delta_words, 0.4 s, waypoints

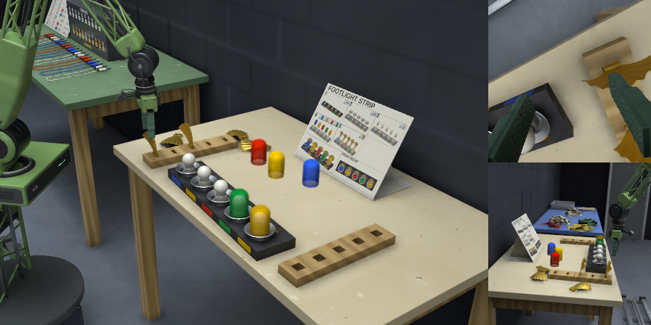R -323 802 1865, 0 100 0, -36 0 93, 76. Base. Camera 959, 0 44 90, 100 0 0

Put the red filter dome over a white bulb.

R right 156 down 16 away 33 ccw 5 B500500500
